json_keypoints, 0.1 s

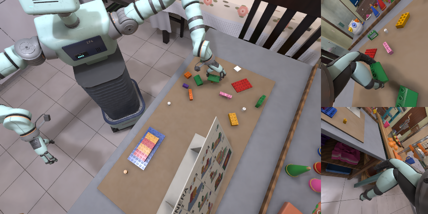R 543 -290 90, 0 0 -100, 100 0 0, 76, tips 12 -5 104, 17 84 105, 4 84 105. L 465 580 67, -1 1 -100, -60 -80 0, 57, tips 7 -9 104, 18 -78 107, 4 -79 105. Base. Camera 877 150 819, -43 11 -90, 37 93 -6
{"right": {"points": [543.1, -289.2, 210.1, 494.6, -289.8, 90.2, 591.1, -289.3, 90.1], "thumb": [12.4, -5.1, 104.3], "index": [17.3, 83.9, 105.3], "middle": [3.5, 84.0, 105.1]}, "left": {"points": [465.8, 579.2, 187.2, 441.7, 549.1, 67.3, 487.4, 610.7, 67.1], "thumb": [7.2, -9.1, 104.2], "index": [18.1, -77.8, 106.7], "middle": [3.8, -79.0, 104.9]}, "base": [0.0, 0.0, 0.000]}

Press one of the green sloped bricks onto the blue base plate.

{"right": {"points": [543.0, -289.0, 210.3, 494.4, -289.4, 90.4, 591.1, -289.0, 90.2], "thumb": [12.4, -5.3, 104.2], "index": [17.4, 84.2, 105.3], "middle": [3.4, 84.3, 105.1]}, "left": {"points": [491.7, 536.4, 189.9, 472.7, 512.4, 69.8, 510.6, 561.3, 70.0], "thumb": [13.8, -53.6, 88.6], "index": [16.7, -50.3, 105.1], "middle": [3.9, -56.0, 101.3]}, "base": [0.0, -0.1, 0.000]}
